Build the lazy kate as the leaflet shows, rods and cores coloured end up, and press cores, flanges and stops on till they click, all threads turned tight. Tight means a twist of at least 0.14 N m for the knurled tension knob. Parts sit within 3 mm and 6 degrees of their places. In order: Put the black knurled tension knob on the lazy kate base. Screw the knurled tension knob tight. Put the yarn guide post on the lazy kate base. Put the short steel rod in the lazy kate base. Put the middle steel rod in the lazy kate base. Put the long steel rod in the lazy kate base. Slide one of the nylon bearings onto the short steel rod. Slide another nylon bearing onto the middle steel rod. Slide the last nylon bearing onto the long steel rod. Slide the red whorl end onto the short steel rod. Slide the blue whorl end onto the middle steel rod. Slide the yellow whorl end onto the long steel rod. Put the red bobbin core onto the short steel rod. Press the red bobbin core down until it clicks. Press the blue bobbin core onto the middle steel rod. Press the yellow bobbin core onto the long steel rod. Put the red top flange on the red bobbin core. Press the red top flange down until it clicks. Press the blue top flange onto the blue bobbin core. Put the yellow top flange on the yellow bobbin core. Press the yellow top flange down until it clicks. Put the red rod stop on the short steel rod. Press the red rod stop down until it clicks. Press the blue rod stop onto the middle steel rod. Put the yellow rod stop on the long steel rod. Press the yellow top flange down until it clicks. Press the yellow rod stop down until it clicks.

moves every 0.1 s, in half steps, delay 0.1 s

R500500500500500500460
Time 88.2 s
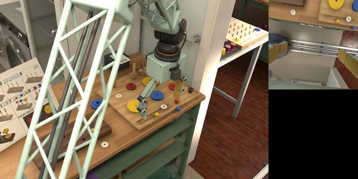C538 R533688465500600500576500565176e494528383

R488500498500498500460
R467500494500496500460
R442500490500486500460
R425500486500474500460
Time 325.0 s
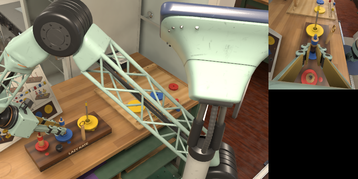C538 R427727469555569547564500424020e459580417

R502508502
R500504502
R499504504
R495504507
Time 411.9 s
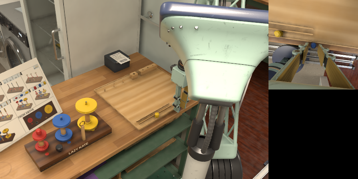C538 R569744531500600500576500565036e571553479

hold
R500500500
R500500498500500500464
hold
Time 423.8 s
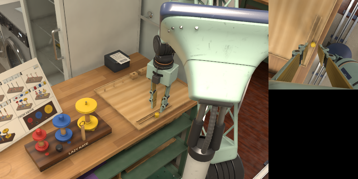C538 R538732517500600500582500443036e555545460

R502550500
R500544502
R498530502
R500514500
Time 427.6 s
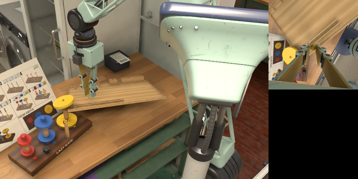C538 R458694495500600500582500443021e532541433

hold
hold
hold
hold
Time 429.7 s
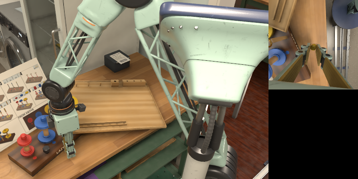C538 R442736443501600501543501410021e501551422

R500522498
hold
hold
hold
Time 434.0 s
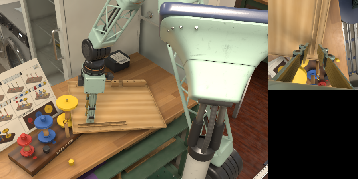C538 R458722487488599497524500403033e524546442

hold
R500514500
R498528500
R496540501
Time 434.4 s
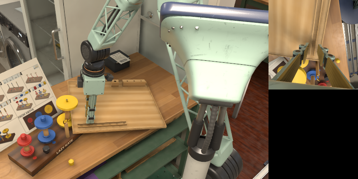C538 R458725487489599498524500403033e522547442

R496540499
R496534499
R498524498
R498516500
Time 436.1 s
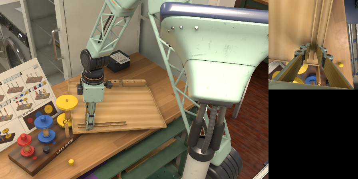C538 R457733487489599497524500403025e516550447

R500502500500500500490
R500502500
hold
hold
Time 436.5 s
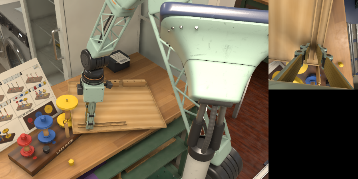C538 R457733487488599497524500403025e516550447

hold
hold
R502500502
R507496503
R510492502500498502500
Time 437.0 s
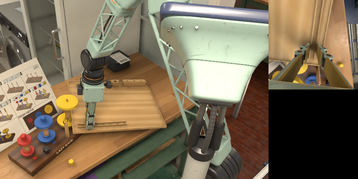C538 R458733487488599497524500403025e517550447

R513488504
R515488506500496502500
R517492508500496502500
R521494507500496502500
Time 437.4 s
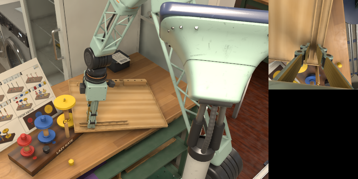C538 R460731488487599496526500403025e520549447

R523496507500494500500
R524498509
R521498507502494500500
R517498506
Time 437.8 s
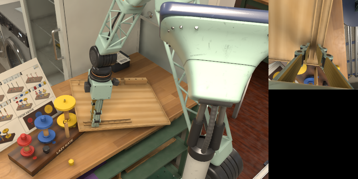C538 R465731489487599496529500404025e523548447

R511496504
R507496503
R502496502
hold
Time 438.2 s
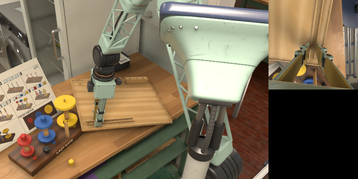C538 R467730490487599496530500405025e524548448

hold
hold
hold
hold
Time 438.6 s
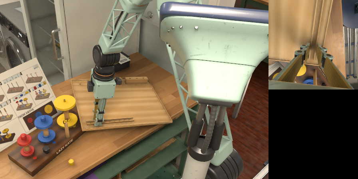C538 R467730490487599496530500405025e524548448

hold
R508496503500498500500
R517496506500496500500
R525498508502494500500
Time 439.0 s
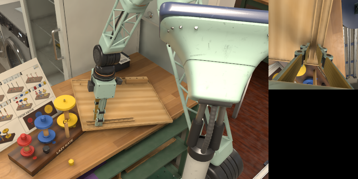C538 R468730490487599495531500405025e525547448

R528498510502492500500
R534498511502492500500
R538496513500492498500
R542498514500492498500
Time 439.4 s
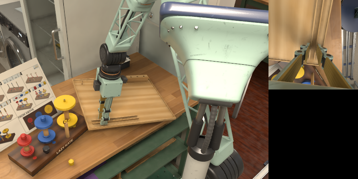C538 R475730492486599495536500407025e528547449

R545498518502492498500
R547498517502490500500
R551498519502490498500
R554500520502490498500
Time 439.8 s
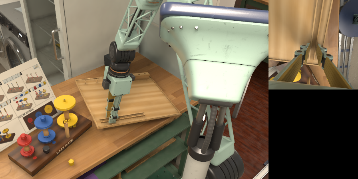C538 R485730496487599494543500410025e533546451

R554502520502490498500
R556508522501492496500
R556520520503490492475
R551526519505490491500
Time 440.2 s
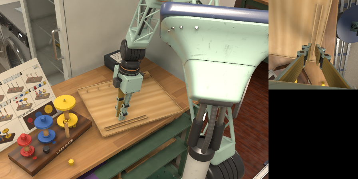C538 R496732500488599494550500413016e538546455

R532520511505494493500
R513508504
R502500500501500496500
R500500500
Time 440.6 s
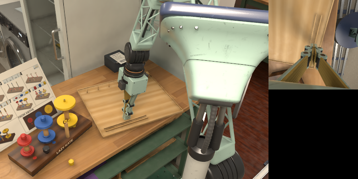C538 R500734502491599495552501415000e538547457

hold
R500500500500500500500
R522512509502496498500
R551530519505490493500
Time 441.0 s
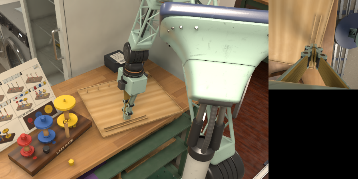C538 R501735502492600496553500415000e538547457

R564538525505486491500
R558530522505488491500
R550522521505490491500
R545518518505492493500
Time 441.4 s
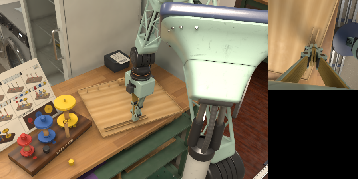C538 R513741507497600498560500420000e539550464

R541512518505492493500
R537510515503494495500
R532510513501494496500
R530510512
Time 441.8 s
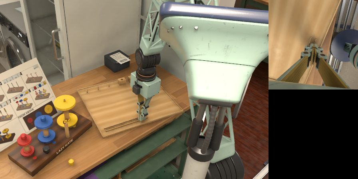C538 R521742510499600499564500423000e542550466

R520510509502498498500
hold
hold
hold
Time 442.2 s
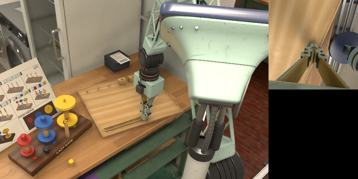C538 R523742511499600500565500424000e543550467

R500498500
R498488500500502498529
R486484500500510498500
R472486500500522500500
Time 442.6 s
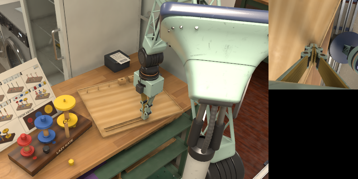C538 R521740511500600500561500421001e543549465

R464494499500530500500
R466498501500530500500
R478502501500520500500
R492506499
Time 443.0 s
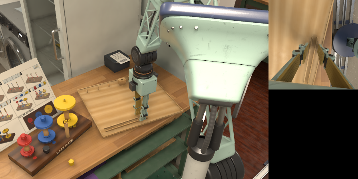C538 R516740511501600500547500412035e539550464

R500510498
R502514500
R500516500
R500516500
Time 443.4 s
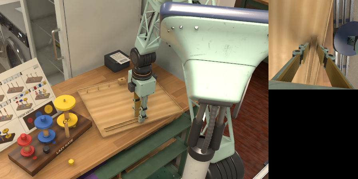C538 R516742511500600500546500411035e538551466

R500510500
R500504500
hold
hold
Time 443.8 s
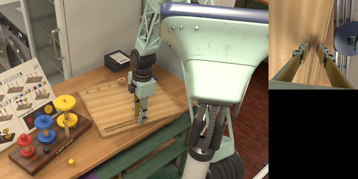C538 R516744511500600500546500411035e538551467

R500502500500500500490
R500502500500500500490
R500502500500500500490
hold
R498502502500500500474
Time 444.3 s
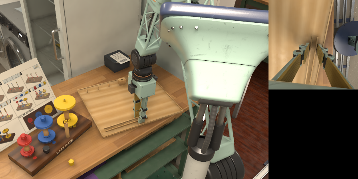C538 R516744511500600500546500411026e538552467

hold
hold
hold
hold
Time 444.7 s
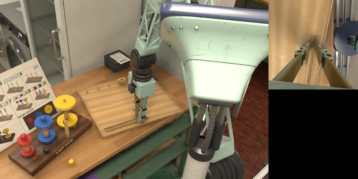C538 R516744511500600500546500411025e538552467

R500502500
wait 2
R507502505
R516502510500496500500
R525502517500494500500
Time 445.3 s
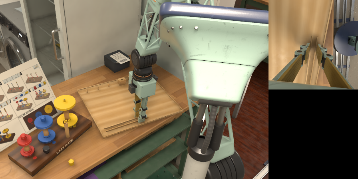C538 R517744512500600500547500412025e539552468

R529502520500492500500
R536502525500492500500
R543502528500492500500
R547502529500492498500
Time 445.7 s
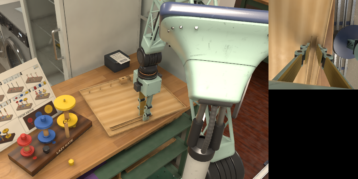C538 R524744516499600500552500414025e543552471

R547502531502492498500
R549502533502492498500
R552502535502492498500
R550502535502494498500
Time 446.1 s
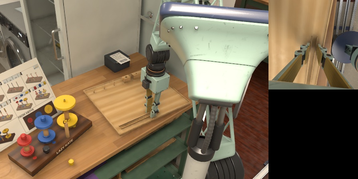C538 R533744523499600499558500418025e550553474

R547502533502494498500
R547502531502494498500
R545502530502494498500
R540502526502494498500
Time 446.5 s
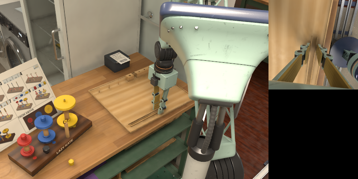C538 R542744529499600499562500422025e555554477

R534502523502496498500
R527502520502498498500
R523502517502498498500
R514502510
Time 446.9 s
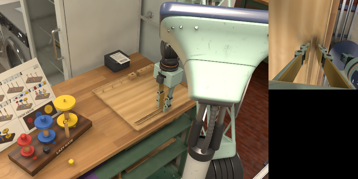C538 R548744533499600499565500424025e559554479

hold
hold
R500502502502502500510
R500502502502502500508
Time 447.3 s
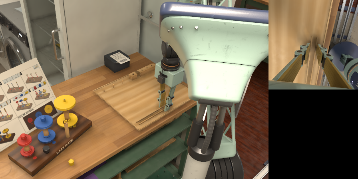C538 R549744533500600500565500424025e559554480

hold
hold
hold
hold
hold
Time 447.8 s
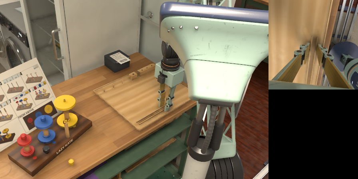C538 R549744533500600500565500424033e559554479

R500502500500500500500
hold
hold
R500484500
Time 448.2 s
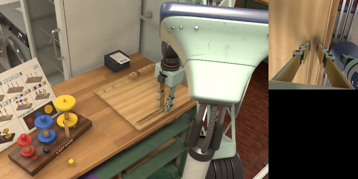C538 R549744533500600500565500424033e559554479

R494466499
R467460493
R435470485496498501540
R406482480492496503540
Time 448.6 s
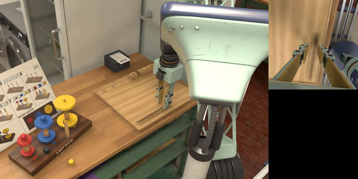C538 R542737532500600500565500424033e556551473

R393490475489494508540
R387498474488492512540
R387500474486490514540
R385500475484490514540
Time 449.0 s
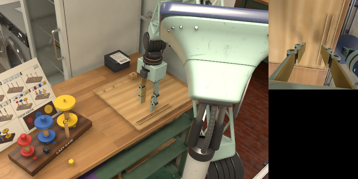C538 R520736527496600492569497428073e546552473

R383498477484490516540
R385498475484490516540
R387498474485490518540
R385500475485492518540
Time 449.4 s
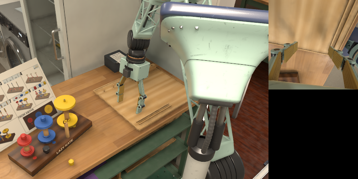C538 R497735522490598482574496433131e536556475

R385500475485492518537
R385498473485492518500
R385498475485492518500
R385498476487492518500
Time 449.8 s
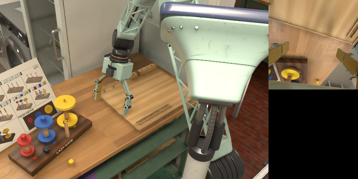C538 R474735517483594472579496438168e526561478

R385500475487492518500
R389498474488494518500
R397500477490496516500
R421498483
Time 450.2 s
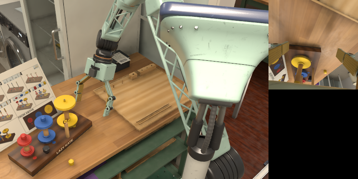C538 R452734511477591464582498443168e515567480

R446500490497500508500
R473500494
hold
hold
